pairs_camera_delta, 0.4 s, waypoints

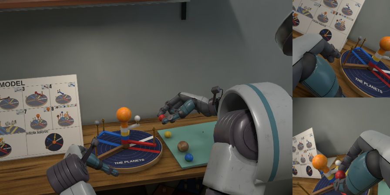R 65 70 1310, -85 53 0, -31 -49 81, 8, tips 21 39 153, 24 79 155, 9 56 79. L -152 207 1160, 54 31 79, 72 31 -62, 119, tips 21 14 152, 30 -130 154, 6 -130 155. Base. Camera 757, -2 -91 -40

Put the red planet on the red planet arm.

R: position x=-30 y=+13 z=+6 rotation rx=+0.1 ry=+0.3 rz=+0.3 grip=-8 thumb thumb_x=+1 thumb_y=+7 thumb_z=-2 index index_x=+1 index_y=-7 index_z=-2 middle middle_x=+0 middle_y=+0 middle_z=+0 | L: position x=-1 y=-1 z=+0 rotation rx=+0.1 ry=+0.0 rz=+0.0 thumb thumb_x=+0 thumb_y=+0 thumb_z=+0 middle middle_x=+0 middle_y=+0 middle_z=+0 | base forward=+0 left=+0 turn_left=+0.0
